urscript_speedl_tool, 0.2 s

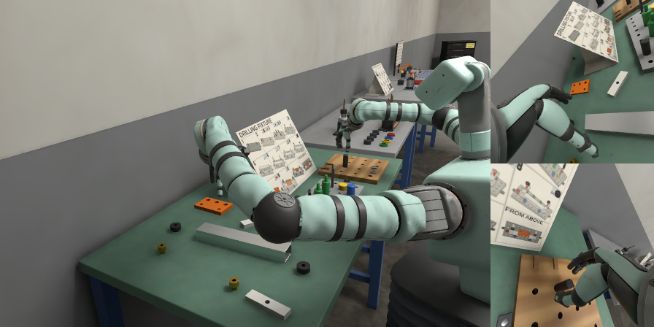R 394 469 1424, 1 100 -1, -27 1 96, 45, tips 13 11 104, 20 68 105, 6 68 105. L -92 395 901, 0 100 0, 19 0 -98, 81, tips 13 10 103, 18 -89 104, 3 -90 105. Base. Camera 589, -1 34 94, 100 4 0

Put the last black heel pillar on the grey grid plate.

speedl(in_tool([-0.109, 0.098, 0.049, -0.01, 0.01, 0.07]), a=5) # right
rq_move(114) # right
set_thumb([0.000, 0.000, 0.000]) # right
set_index([0.000, 0.000, 0.000]) # right
set_middle([0.000, 0.000, 0.000]) # right
speedl(in_tool([0.000, 0.000, 0.000, 0.00, 0.00, 0.00]), a=5) # left
rq_move(0) # left
set_thumb([0.000, 0.000, 0.000]) # left
set_index([0.000, 0.000, 0.000]) # left
set_middle([0.000, 0.000, 0.000]) # left
set_base([0.000, 0.000, 0.00])
